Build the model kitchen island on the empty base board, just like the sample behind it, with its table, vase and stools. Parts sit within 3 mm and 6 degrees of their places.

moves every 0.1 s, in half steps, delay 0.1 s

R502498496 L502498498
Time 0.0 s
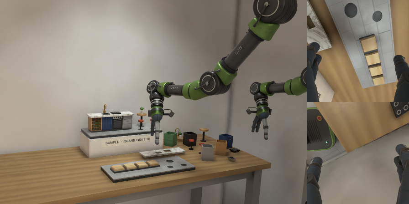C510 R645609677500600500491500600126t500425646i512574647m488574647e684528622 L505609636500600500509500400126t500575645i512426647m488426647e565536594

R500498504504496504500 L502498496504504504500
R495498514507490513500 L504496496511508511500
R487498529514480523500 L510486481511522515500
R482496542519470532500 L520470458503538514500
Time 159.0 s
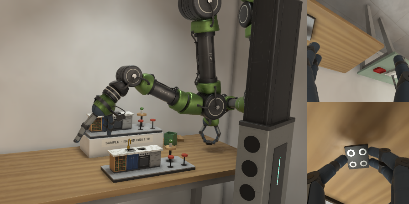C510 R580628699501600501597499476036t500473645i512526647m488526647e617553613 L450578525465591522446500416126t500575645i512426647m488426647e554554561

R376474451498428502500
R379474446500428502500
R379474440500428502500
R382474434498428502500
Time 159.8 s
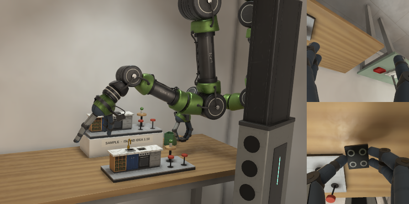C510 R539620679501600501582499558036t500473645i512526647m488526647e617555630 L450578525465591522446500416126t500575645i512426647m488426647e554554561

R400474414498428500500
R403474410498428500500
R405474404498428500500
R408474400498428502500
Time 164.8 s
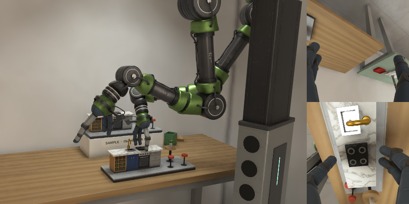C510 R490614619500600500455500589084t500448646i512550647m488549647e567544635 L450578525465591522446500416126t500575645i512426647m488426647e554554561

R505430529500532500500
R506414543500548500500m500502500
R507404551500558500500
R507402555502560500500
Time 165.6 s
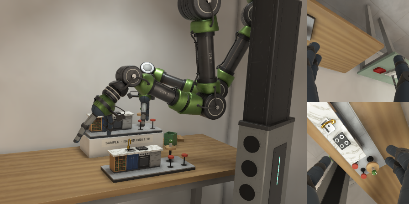C510 R491587633500600500506500600099t500441646i512558647m488558647e575548639 L450578525465591522446500416126t500575645i512426647m488426647e554554561

R504462521500522500500
R503478512500512500500
hold
hold
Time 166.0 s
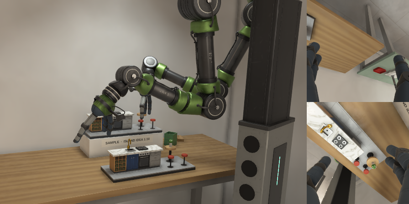C510 R491581636500600500519500598099t500441646i512558647m488558647e576548641 L450578525465591522446500416126t500575645i512426647m488426647e554554561

hold
hold
hold
hold
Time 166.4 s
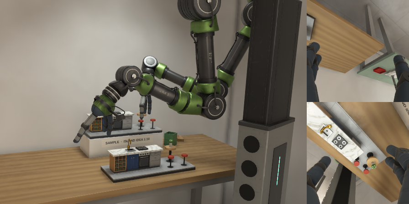C510 R491581636500600500519500598099t500441646i512558647m488558647e576548641 L450578525465591522446500416126t500575645i512426647m488426647e554554561

hold
hold
hold
hold
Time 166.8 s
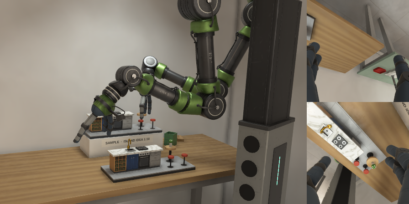C510 R491581636500600500519500598099t500441646i512558647m488558647e576548641 L450578525465591522446500416126t500575645i512426647m488426647e554554561

done
